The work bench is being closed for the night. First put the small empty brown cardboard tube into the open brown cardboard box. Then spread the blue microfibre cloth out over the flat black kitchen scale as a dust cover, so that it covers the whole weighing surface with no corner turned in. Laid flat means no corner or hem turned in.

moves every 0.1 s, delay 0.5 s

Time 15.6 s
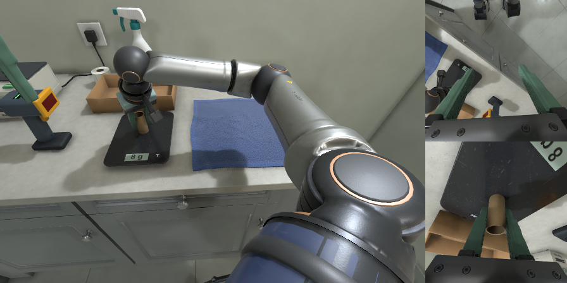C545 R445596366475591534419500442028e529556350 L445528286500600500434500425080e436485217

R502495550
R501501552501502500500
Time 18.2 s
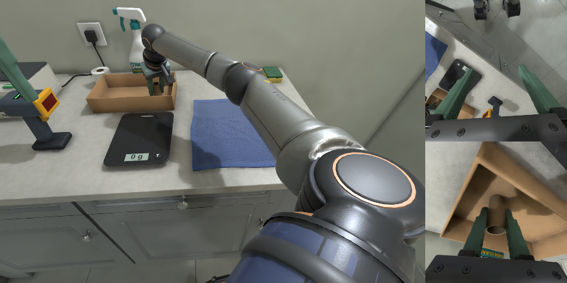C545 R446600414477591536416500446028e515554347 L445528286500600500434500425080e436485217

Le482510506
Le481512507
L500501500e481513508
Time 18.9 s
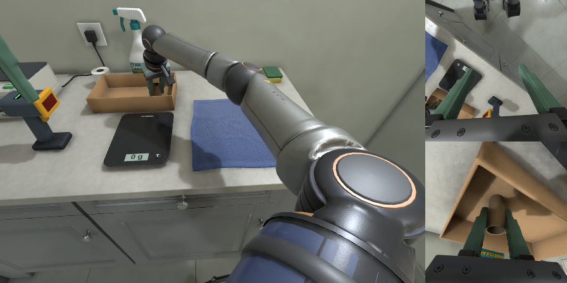C545 R446600414477591536416500446028e515554347 L445528286500600500434500425080e431487219

L509513511504507501460
L514520516506511502462
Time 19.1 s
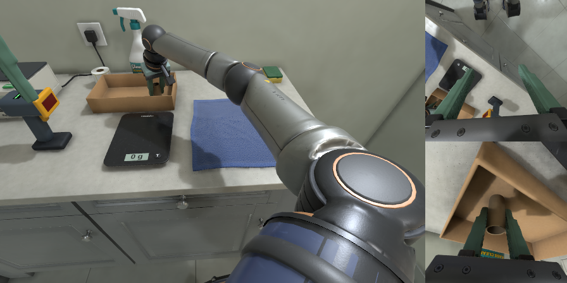C545 R446600414477591536416500446028e515554347 L445528286499600500434500425080e427490220

R500498500 L518525520507513502500
R500496500 L519528523508514502500
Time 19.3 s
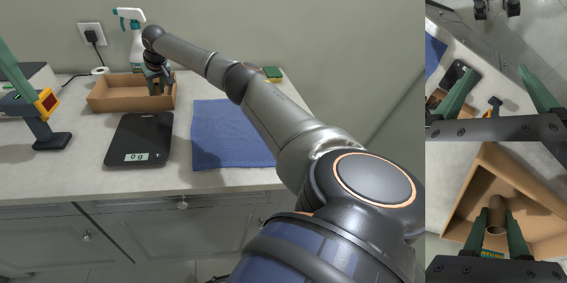C545 R446600414477591536416500446028e515554347 L445528286499600500434500425080e423493222

R500490500 L519528523508515502500
R500483500 L519527522508515502500
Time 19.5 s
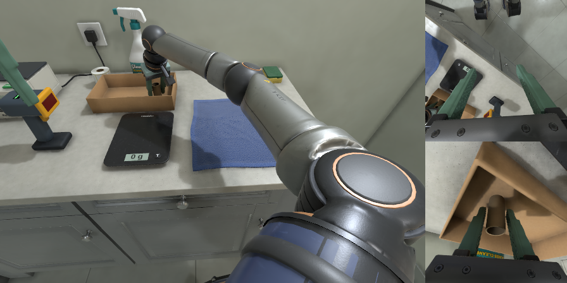C545 R446601413477591536416500446041e515554347 L446529287499600501433501426067e422495224

R500477500 L519527522509514501500
R500471500 L519526522509514501500
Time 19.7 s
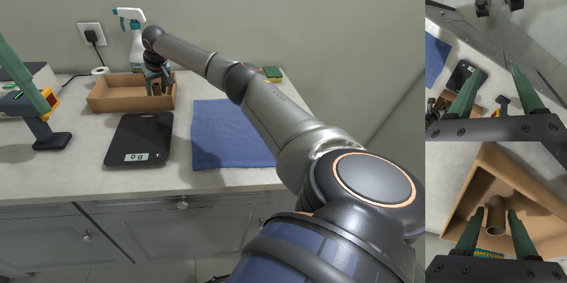C545 R446601414477591536416500446042e515554348 L448533290498600506427503432049e421496225

R502467499 L519527522508514502500
R507468498499501499500 L519527522508514502500
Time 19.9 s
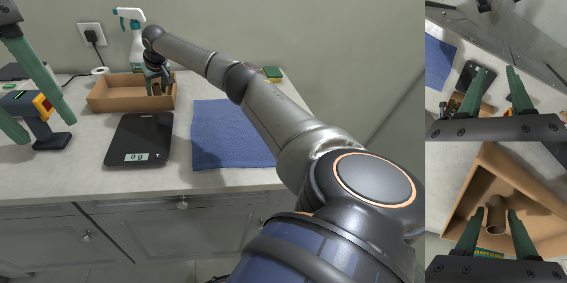C545 R446600413477591536416500446042e515554347 L452539295498599512420505440031e421498227

R515476496497501498500 L520527522509515502500
R525491493495502498500 L519526522509514502500
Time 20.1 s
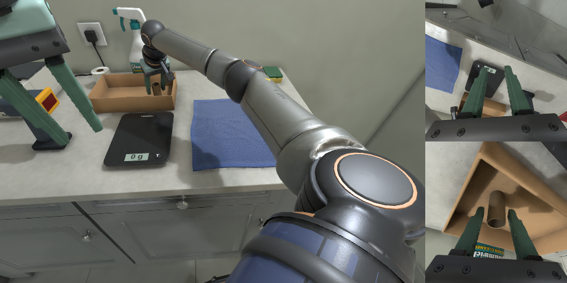C545 R446596414477591536416500446042e515552347 L457545300498598518414507450029e421500230

R534504491494502497500 L520526521508514502500
R537512490494502496500 L520526522508514502500
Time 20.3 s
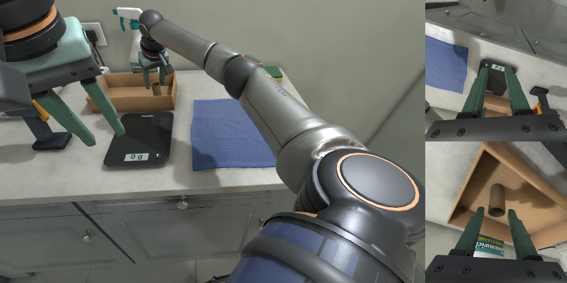C545 R446590414477591536416500446042e514550347 L461551305499597524409509460029e420503233

R536513490494503496500 L519526522508514502500
R536513490494503497500e531506503 L519526521508514502500
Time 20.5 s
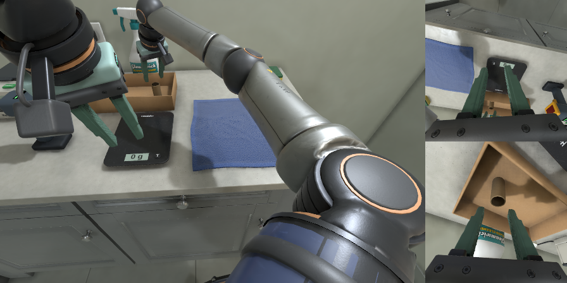C545 R448583413478591535416500446042e514546347 L465557310500595530405510470029e421505236

R537513490494502497500e532504502 L520527521508514502500
R536514490494502497500 L521527521509514501500
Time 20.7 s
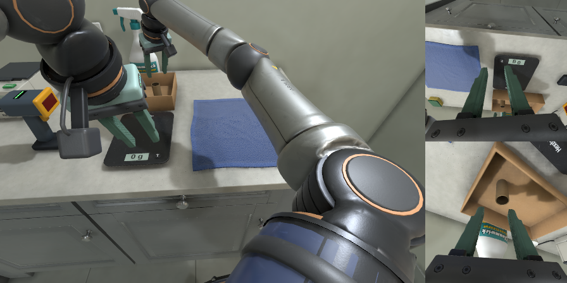C545 R453580412479592533415500447042e517545348 L469563314502593536402510481029e421508239

R532512491494502497500 L520526521509514501500
R528510492495502497500 L519526521508514502500
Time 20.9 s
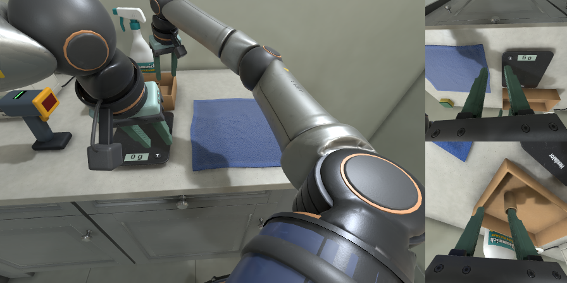C545 R461583409482594529414500448042e524547349 L473568319505591541401509492029e422512242

R522508494496502497500 L518523519507513502500
R514505496 L514517515506510501500
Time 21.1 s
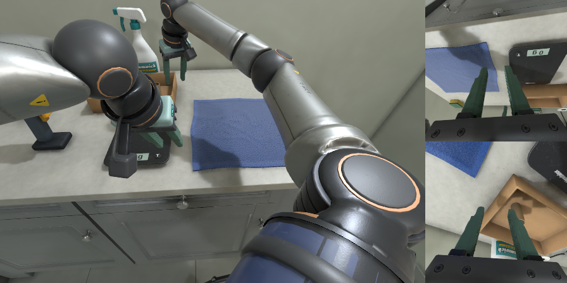C545 R468585407485596525413500450042e531549350 L478574324508589545400507503029e424515245

R507502497498500499500 L508511509504506501500
R503501499 L504505504502503501500
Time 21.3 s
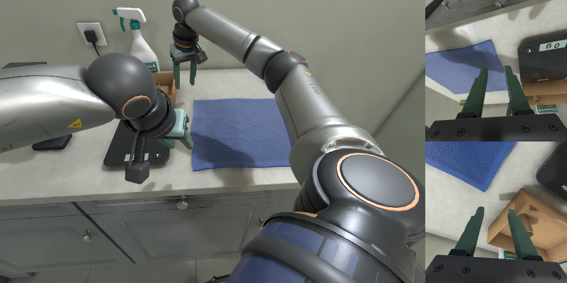C545 R476588405488597521412500452042e537550350 L482580328512586550401506514029e425519248

R501500500 L501501501501501500500
hold
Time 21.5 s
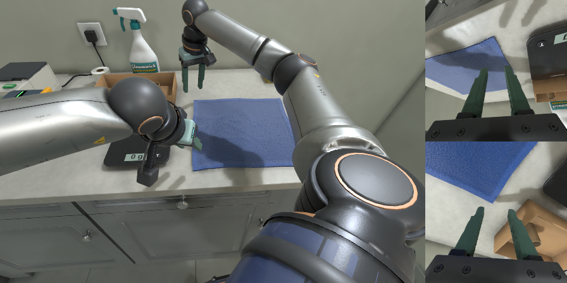C545 R483591403490598518412500453042e542551350 L486586333517583553403503525029e427524252

hold
L500500500
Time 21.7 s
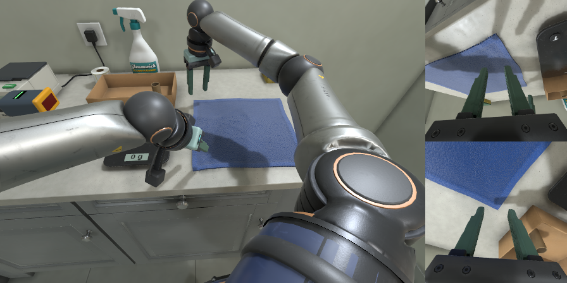C545 R486592402492598516411500454042e545551349 L490590337520581555406501533029e428528254

R500500500500500500486 L500501500
R499506500 L500506500
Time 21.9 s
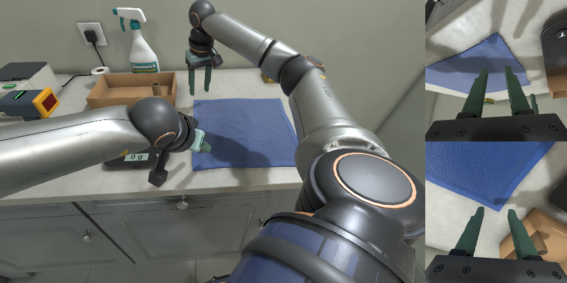C545 R487592402492599515411500454042e545551349 L491591338521580556407500536029e429529254

R499514499 L501513501
R500524499 L502522502
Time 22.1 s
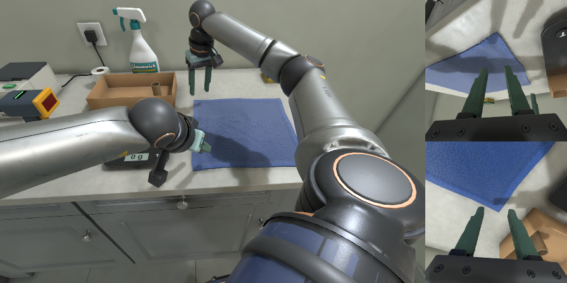C545 R487592402492599515411500454042e545551349 L491591338521580556407500536029e429529254

R500531498 L501528502
R499527499 L501524501
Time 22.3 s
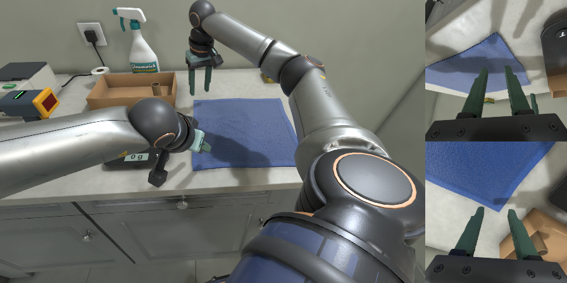C545 R487592402492599515411500454042e545551349 L491591338521580556407500536029e429529254

R499517500 L500516500
R500508500 L500508499
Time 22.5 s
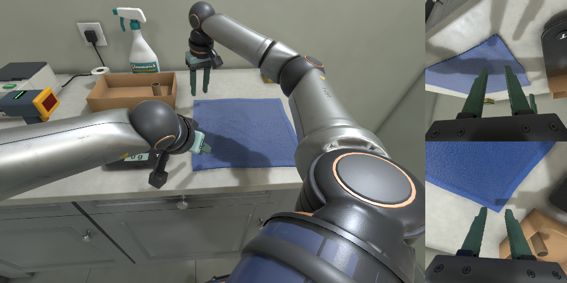C545 R487594402492599515411500454028e545552349 L491593338521580556407500536029e429529254

R500507500500500500500
hold
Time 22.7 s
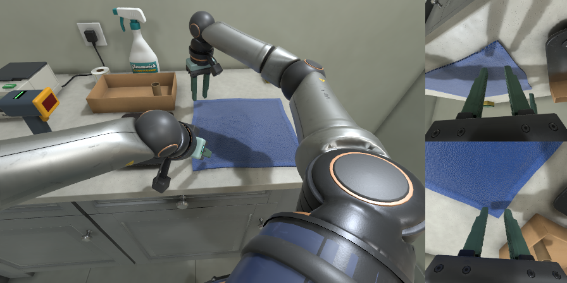C545 R487600402492599515411500454028e546554349 L491598338521580556407500536029e430532255

hold
R500507500499500500494 L500507499498500500494
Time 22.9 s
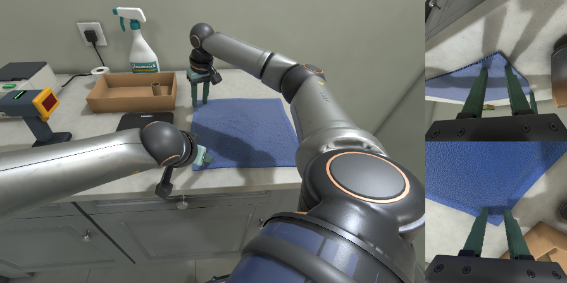C545 R487605402492599515411500454028e547556349 L491603339522580557407500536029e430534256

hold
R501507500499500499494 L499507499498500501494
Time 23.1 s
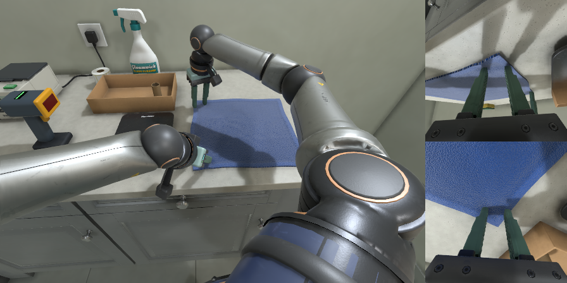C545 R486605402492598516411500454028e547556349 L491603339522579557407500536029e430535257

hold
R501507501499500499494 L500507499498500501494
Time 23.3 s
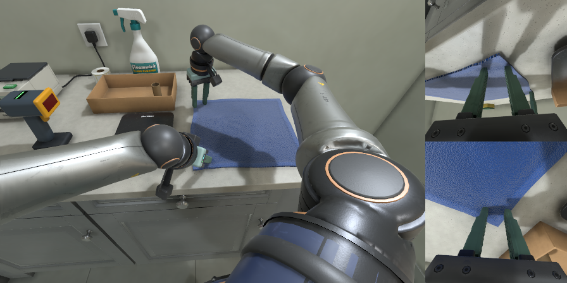C545 R486605402492598516411500454028e547556349 L491603339522579558407500535029e430535257

hold
R501507501499500500496 L500507499498500500495
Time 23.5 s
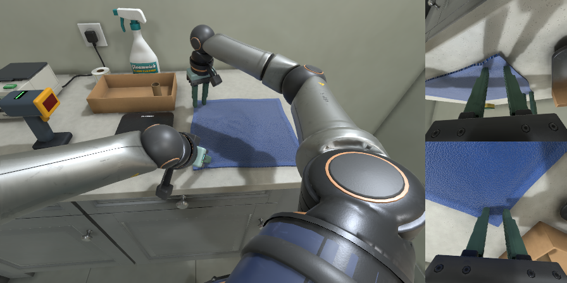C545 R486605402491598516411500454023e547556349 L491603339522579558407500536024e430535257

hold
R501507501500501499497 L500507499498500500497
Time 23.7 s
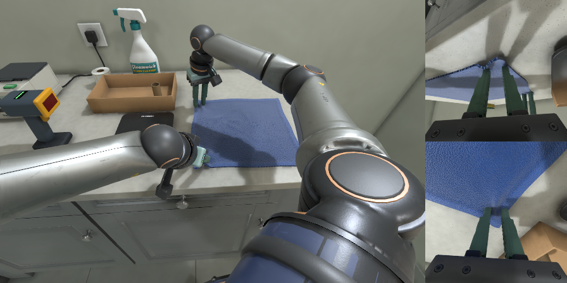C545 R486605402492598516411500454018e547556349 L491603339522579558407500536020e430535257

hold
R501507502499500499497 L500507499498500501497
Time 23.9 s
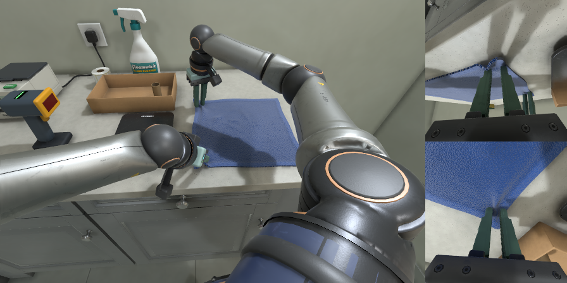C545 R486605402492598516411500454013e547556349 L491603339521579558407499536015e430535257

hold
hold
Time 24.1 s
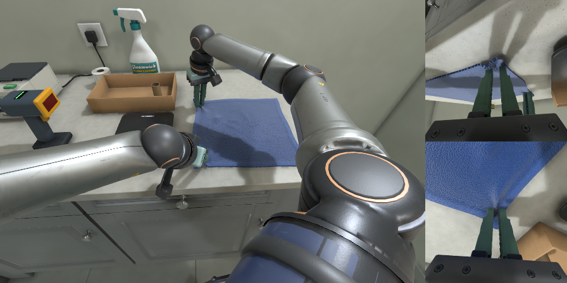C545 R486605402491598516411499454009e547556349 L491603339522579558407500535011e430535257

hold
R501505501 L500505498498500500497
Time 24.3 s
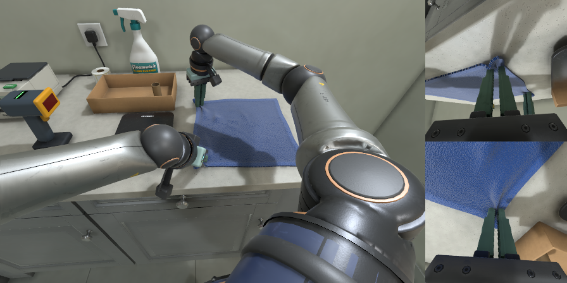C545 R486605402492598516411500454005e547556349 L491603339522579558407500536007e430535257

R500500499500500500504 L499500497
R498494497 L497494494
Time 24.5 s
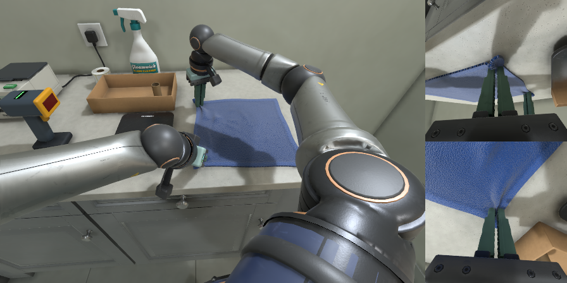C545 R486605402492598515411500454004e547556349 L491603339522579558407500535003e430535257

R495486492 L494486489499500500504
R492480486 L492480485
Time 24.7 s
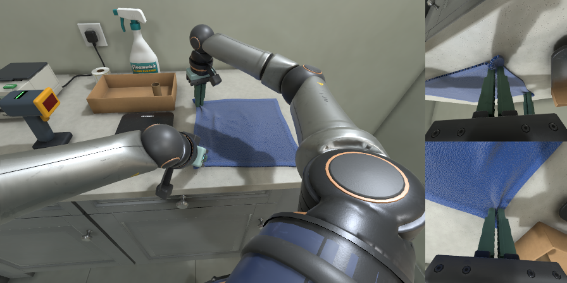C545 R486605402492598515411500454004e547556349 L491603339521579558407500535003e430535257

R489480482e499490501 L489480481
R487481480e497492501 L488482478
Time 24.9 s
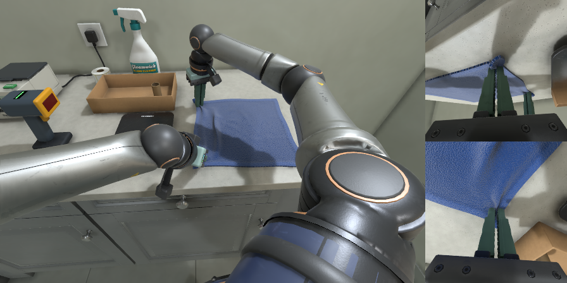C545 R486605401492598515411500454004e547556349 L491602339522579557407500536002e430535256

R486482479e496493501 L487482477
R488484480e495496501 L488484479
